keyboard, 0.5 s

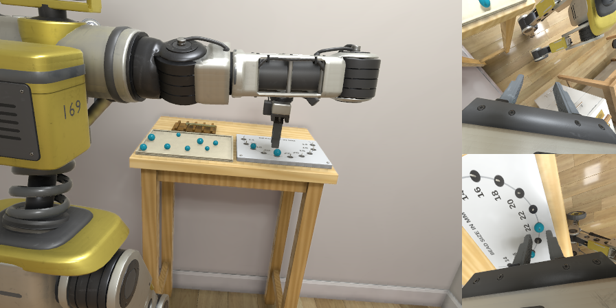R 153 306 871, 0 100 0, -9 0 -100, 29. L -410 253 952, 5 88 -47, -68 -32 -66, 60. Base. Camera 358, 3 38 93, 100 -9 0

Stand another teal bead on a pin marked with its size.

R> a104 r5 w40 x4
